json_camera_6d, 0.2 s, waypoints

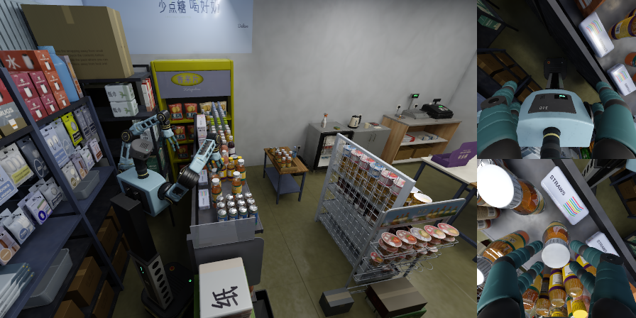R -155 67 1308, -1 88 47, -87 -24 43, 39, tips 18 -27 131, 19 28 131, -19 28 131, -19 -28 131. L -485 -88 1396, 0 86 50, 87 25 -43, 112, tips 19 66 131, 19 -66 131, -19 -66 131, -19 66 131. Base. Camera 926, 0 -86 -50
{"right": {"position": [-0.155, 0.067, 1.308], "rotation": [-0.491, 0.408, -0.770, -0.871, -0.242, 0.427], "gripper": 0.039, "thumb": [0.018, -0.027, 0.131], "index": [0.019, 0.028, 0.131], "middle": [-0.019, 0.028, 0.131], "ring": [-0.019, -0.028, 0.131]}, "left": {"position": [-0.485, -0.088, 1.396], "rotation": [0.499, -0.436, 0.749, 0.867, 0.250, -0.432], "gripper": 0.112, "thumb": [0.019, 0.066, 0.131], "index": [0.019, -0.066, 0.131], "middle": [-0.019, -0.066, 0.131], "ring": [-0.019, 0.066, 0.131]}, "base": [0.000, 0.000, 0.000]}

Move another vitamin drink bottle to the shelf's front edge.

{"right": {"position": [-0.154, 0.078, 1.313], "rotation": [-0.489, 0.397, -0.777, -0.872, -0.247, 0.423], "gripper": 0.030, "thumb": [0.018, -0.022, 0.131], "index": [0.019, 0.023, 0.131], "middle": [-0.019, 0.023, 0.131], "ring": [-0.019, -0.023, 0.131]}, "left": {"position": [-0.484, -0.087, 1.395], "rotation": [0.499, -0.437, 0.749, 0.867, 0.251, -0.431], "gripper": 0.112, "thumb": [0.019, 0.066, 0.131], "index": [0.019, -0.066, 0.131], "middle": [-0.019, -0.066, 0.131], "ring": [-0.019, 0.066, 0.131]}, "base": [0.000, 0.000, 0.000]}
